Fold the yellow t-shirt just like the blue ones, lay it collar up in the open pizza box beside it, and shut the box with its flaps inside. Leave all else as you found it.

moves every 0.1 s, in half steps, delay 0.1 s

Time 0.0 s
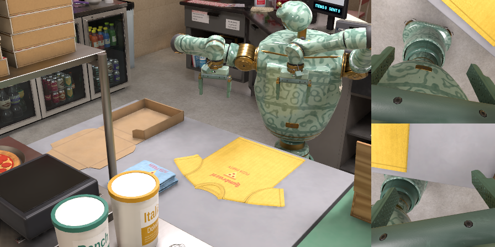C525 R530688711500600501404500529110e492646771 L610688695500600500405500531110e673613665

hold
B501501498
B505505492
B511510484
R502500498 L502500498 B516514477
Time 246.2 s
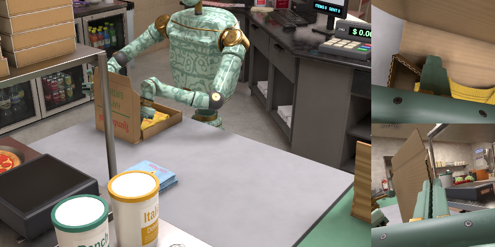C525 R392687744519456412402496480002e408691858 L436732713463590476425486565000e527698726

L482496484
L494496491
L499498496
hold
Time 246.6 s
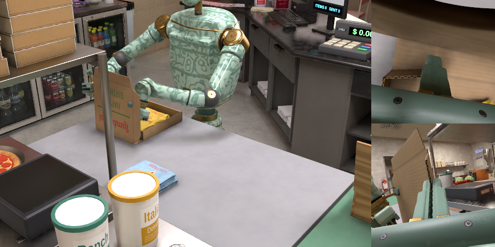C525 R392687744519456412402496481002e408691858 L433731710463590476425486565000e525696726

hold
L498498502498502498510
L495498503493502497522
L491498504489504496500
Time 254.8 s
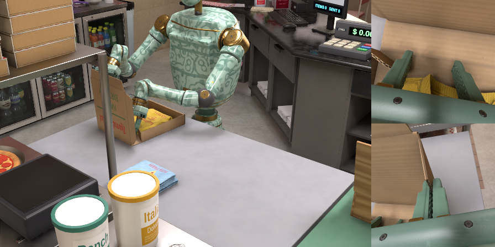C525 R395691744457556430416502554002e420702841 L432736720469582452434518573060e519699732

R502500498502508500500 L500508498498506498500
R503500497502516500500 L497508497500512498500
R507500496500524500500 L497510495500516498500
R510500498500530500500 L497508495500516500500
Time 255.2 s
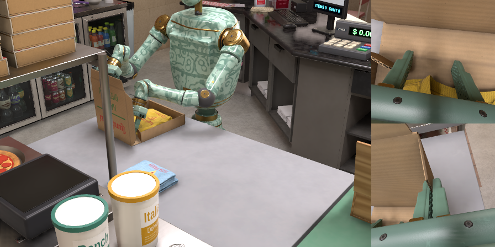C525 R396691744449556435422502562002e423703837 L431736720466582454440519578058e520698731

R512500499498532502500 L499510496500510500500
R515502501495532503500 L502510498
R517502504491532506500
R520504508489532507500e538514479
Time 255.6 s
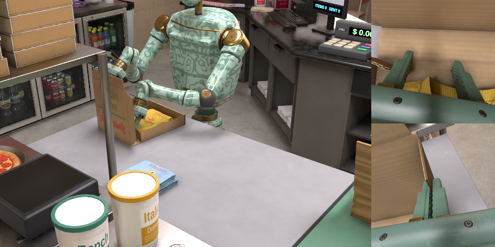C525 R399691744433552447439502579002e431706830 L431736720464582455443519580059e521698730

R523504511488530509500e536516488
R526506515484528510500e536518494
R529508518482522510500e528522508
R529510520482514512500
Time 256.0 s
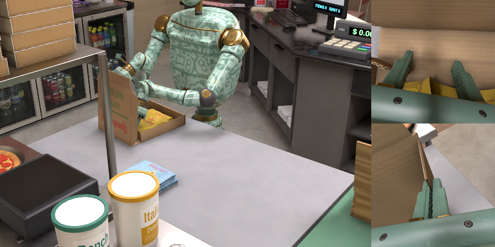C525 R404692747419541457456507590002e438710830 L431736720464582455443519580059e521698730

R527514519484508512500
R522514518486502509500
R514510509
hold
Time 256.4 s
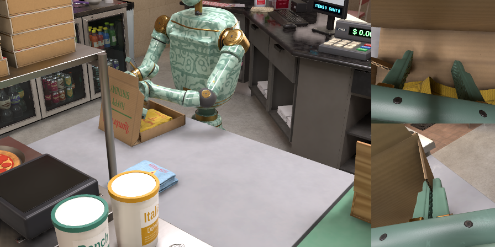C525 R408694751415529457458511590002e439713836 L431736720464582455443519580059e521698730

hold
hold
R504502501497500497500
R507502503496500499500
R510500506496500499500
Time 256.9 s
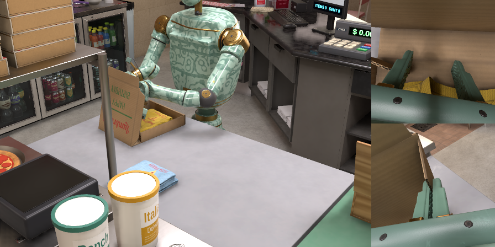C525 R408694751414528457458511590002e439714836 L431736720464582455443519580059e521698730

R512496508494500501500
R514494509494500501500
R514494509492498502500
R515496511492498502500
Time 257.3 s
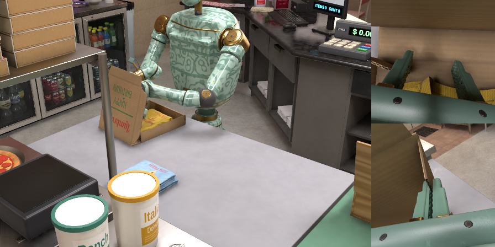C525 R410694753413524456458513590002e439715839 L431736720464582455443519580059e521698730

R517494513493498504500
R517494513493500504500
R517494513491500504500
R517494513491498504500e497502515
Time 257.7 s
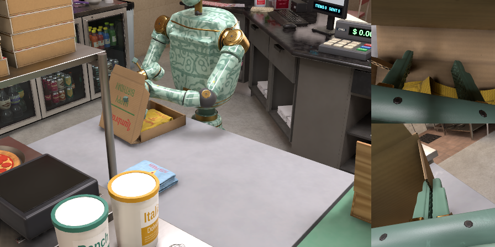C525 R413693756412517455458515589002e440716842 L431736720464582455443519580059e521698730

R518496515491498504500e497502515
R518496515490498502500e501504514
R518498515492498502500e505506513
R517496513494500501500e507504511
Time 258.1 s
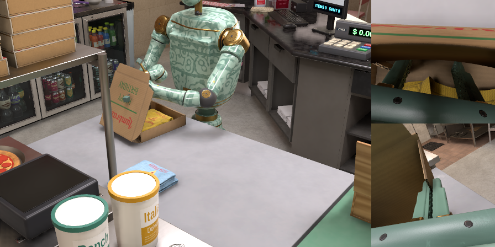C525 R416693759412510454456517588002e439717845 L431736720464582455443519580059e521698730

R512496510494500499500e506504507
R508496506
R505498503
hold
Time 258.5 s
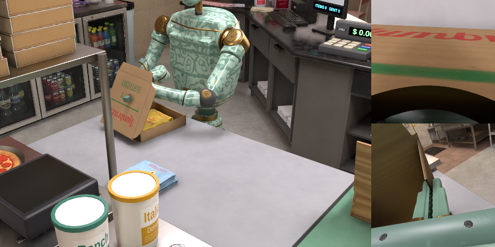C525 R418692761411507454456518588002e439717846 L431736720464582455444519580059e521698730

hold
R502496500502496498500 L502510500495496503500
R502494500505492497500 L502510500491494506500
R502492502506488499500 L504510501490492508500
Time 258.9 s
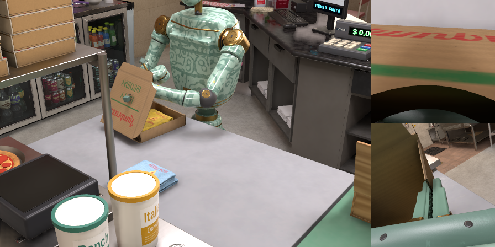C525 R418692761412508453455517588002e438717847 L431736720463580453442520579060e522699730

R502494502506488499500 L504510501489490507500
R505494505504488499500 L504512501489490507500
R508494506504490499500 L504512501491492504500
R510494510502492500500 L502512502494494501500
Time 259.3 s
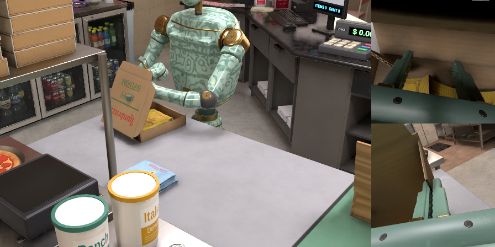C525 R419691761416508447448512585002e435715850 L431735720461574445436521574059e523701732

R513496511500494500500
R515498513498494502500 L502514500
R515500513498496502500
R515500511
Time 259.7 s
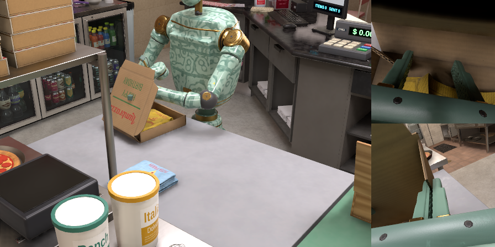C525 R421690764418505444444510582002e434715853 L432735720461573443435522573059e523701732

R515500511500498498500
R513500511500498498500
R512500510
R510500508499500496500e502502502
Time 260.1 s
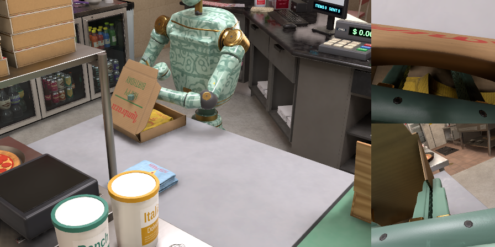C525 R423690766418503443443510582002e434716855 L432735721461573443435521573059e523701732

R510500506499500496500
hold
hold
hold
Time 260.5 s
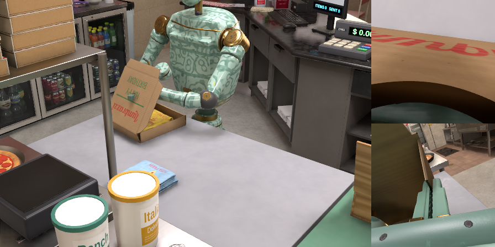C525 R424690767418502443444510582002e434716855 L432735721461573444435521573059e523701732

R505498503
R509498504
R510500506
R510502506
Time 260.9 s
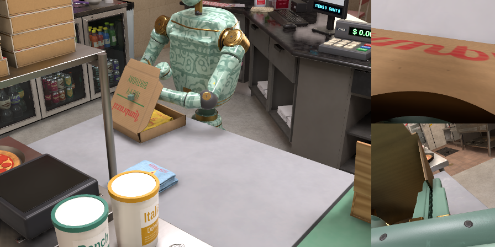C525 R425690768418502443444510582002e435716856 L432735721461573444435521573059e523701732

R507502505
R507500505501500496500
R507500503
R505500503
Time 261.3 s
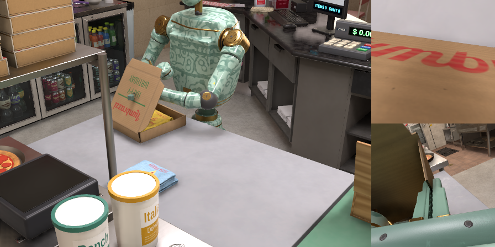C525 R426690769417502444444510582002e436717856 L432735721461573444435521573059e523701732

hold
R502500502
hold
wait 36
R497496495503500493500
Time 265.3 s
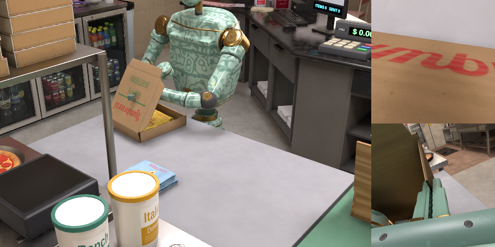C525 R427690769418503444444510582002e436717856 L432735721461573444435521573059e523701733

R489492488504500491500
R482488482508498490500
R474484477510496490500
R467482472513494487500e485488471
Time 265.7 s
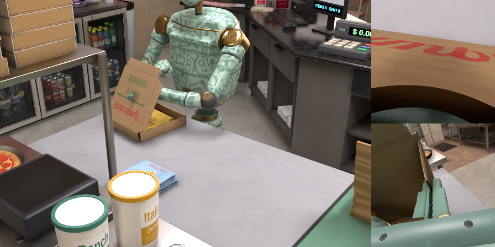C525 R424689766418510443444509582002e436717852 L432735721461573444435521573059e523701733

R462480469515492486500e482482465
R460480466515492486500e482482463
R460480466513492487500e483480463
R462482468512490489500
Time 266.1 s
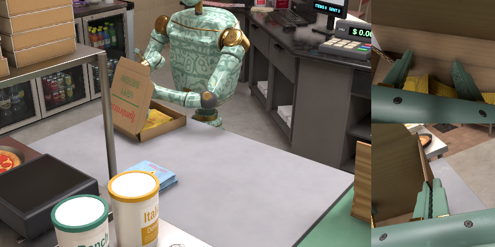C525 R416685760424527441440505580002e434713844 L432735721461573444435521573059e523701733

R467486472510490490500 L502512498
R474488477506494492500 L502508498
R482492482503496495500 L502504500
R487494489500498498500 L502494502
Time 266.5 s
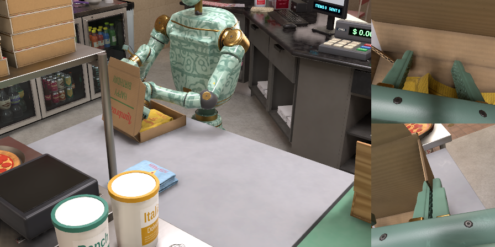C525 R410684755430539440436503577002e432710838 L432735720462573443434522572059e523701733

R493496495498500500500 L503482505
L506468509
L509456514e497496497
R500500502500500500500 L515444521
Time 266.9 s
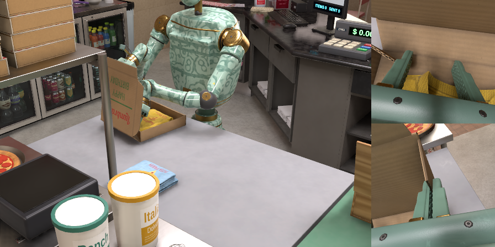C525 R408683753431539440435503576002e431710838 L432731721462573443435522572060e522701733

L518432527
L520426534
L522426534
L516440527e485506524
